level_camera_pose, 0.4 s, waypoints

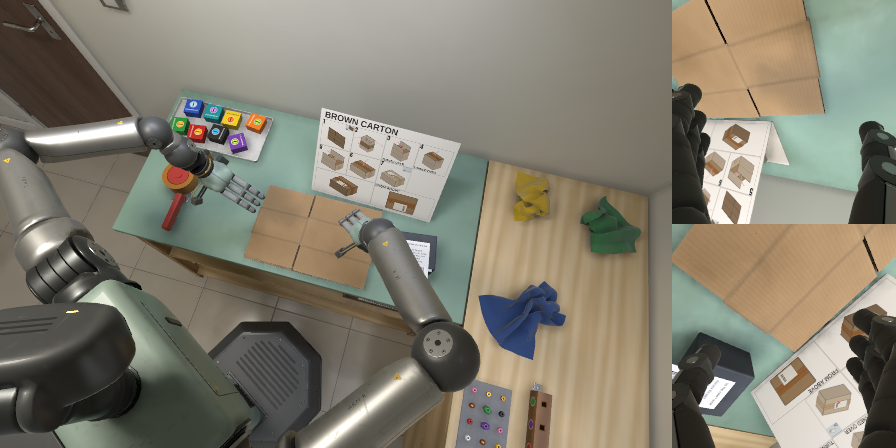R 71 1044 345, -8 95 30, -58 -29 77, 111, tips 0 -65 145, 23 64 147, 0 64 147, -23 64 147. L -285 1029 479, 40 92 -4, -74 34 58, 126, tips 0 76 145, 23 -74 147, 0 -74 147, -23 -74 147. Base. Camera 1224, 0 94 35, 100 0 0
R518761336492595530442471577111t500500500i500500500m500500500r500500500 L429757370540592496426534558126t500500500i500500500m500500500r500500500 B500500500

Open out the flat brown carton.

R527780346490593537446464576111t500500499i500499501m500499501r500499501 L438776370550587499414549486126
